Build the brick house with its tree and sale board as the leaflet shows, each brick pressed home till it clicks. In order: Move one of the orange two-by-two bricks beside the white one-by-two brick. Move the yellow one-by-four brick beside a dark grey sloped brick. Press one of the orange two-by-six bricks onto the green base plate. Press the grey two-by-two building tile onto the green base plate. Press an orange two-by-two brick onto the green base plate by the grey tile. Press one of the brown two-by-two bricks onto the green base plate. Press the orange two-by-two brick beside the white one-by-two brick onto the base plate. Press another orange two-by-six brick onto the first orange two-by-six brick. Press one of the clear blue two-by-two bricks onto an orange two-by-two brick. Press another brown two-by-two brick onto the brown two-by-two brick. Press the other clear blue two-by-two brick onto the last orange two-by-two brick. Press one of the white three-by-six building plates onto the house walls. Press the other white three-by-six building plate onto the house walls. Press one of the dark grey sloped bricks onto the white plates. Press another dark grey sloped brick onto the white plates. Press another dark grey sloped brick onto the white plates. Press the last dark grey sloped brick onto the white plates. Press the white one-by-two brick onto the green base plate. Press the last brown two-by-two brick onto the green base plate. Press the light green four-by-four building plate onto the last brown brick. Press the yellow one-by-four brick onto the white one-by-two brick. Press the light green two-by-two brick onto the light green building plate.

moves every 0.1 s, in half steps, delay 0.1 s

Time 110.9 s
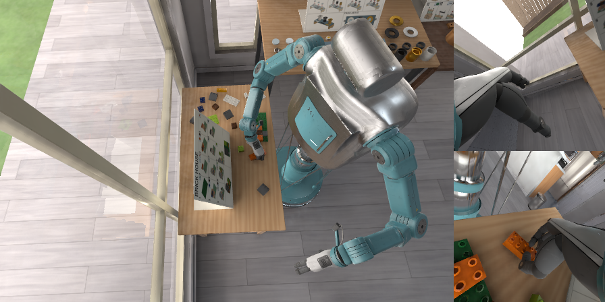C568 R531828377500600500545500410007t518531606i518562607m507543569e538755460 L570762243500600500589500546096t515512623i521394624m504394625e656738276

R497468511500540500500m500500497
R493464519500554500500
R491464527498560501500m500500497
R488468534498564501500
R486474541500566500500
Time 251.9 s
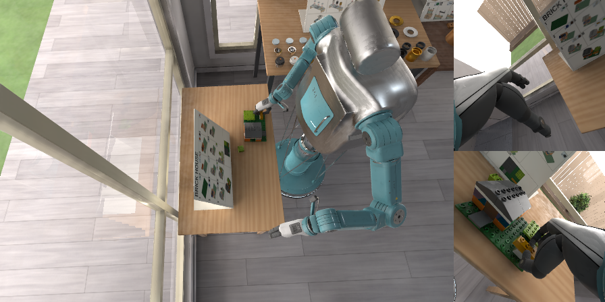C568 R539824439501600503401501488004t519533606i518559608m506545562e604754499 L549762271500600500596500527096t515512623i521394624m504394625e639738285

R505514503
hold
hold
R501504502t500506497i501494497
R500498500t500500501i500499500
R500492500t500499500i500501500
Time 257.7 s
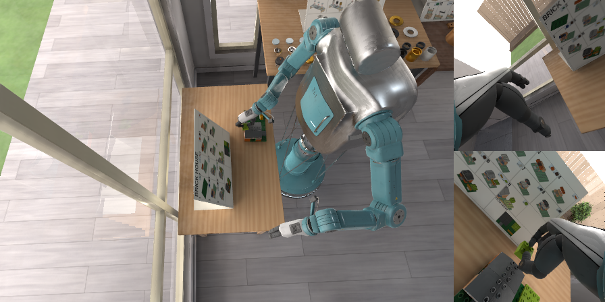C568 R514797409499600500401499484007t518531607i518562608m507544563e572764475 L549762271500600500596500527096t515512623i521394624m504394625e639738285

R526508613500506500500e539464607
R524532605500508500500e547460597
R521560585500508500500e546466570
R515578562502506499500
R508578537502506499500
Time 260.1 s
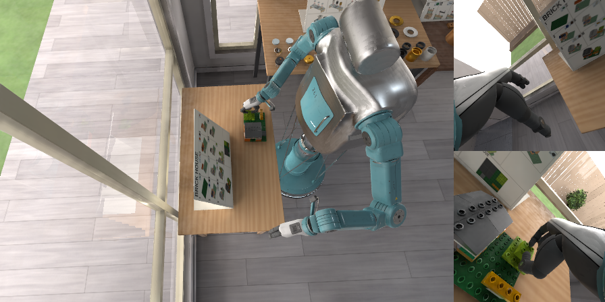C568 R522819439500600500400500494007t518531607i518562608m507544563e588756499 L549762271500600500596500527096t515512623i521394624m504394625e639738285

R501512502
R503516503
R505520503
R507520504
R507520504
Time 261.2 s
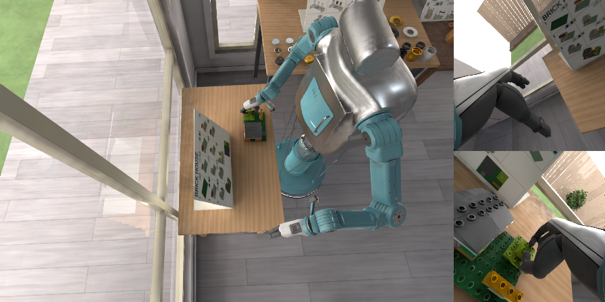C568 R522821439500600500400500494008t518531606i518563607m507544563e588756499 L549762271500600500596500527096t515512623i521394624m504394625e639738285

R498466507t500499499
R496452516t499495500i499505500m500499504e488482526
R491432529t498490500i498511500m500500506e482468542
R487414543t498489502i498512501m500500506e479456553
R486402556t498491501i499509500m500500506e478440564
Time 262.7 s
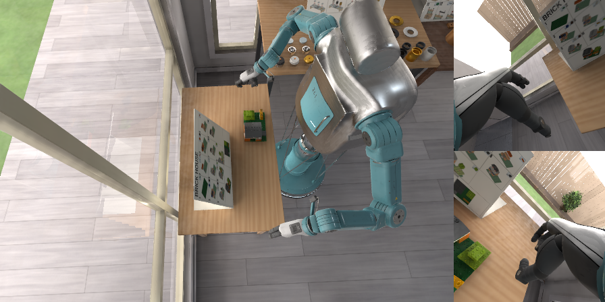C568 R516784458500600500400500494028t516517607i516577607m507543574e580731522 L549762271500600500596500527096t515512623i521394624m504394625e639738285

hold
hold
hold
hold
hold
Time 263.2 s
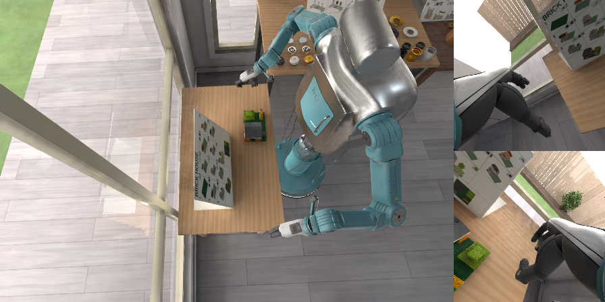C568 R516784458500600500400500494028t516517607i516577607m507543574e580731522 L549762271500600500596500527096t515512623i521394624m504394625e639738285

done
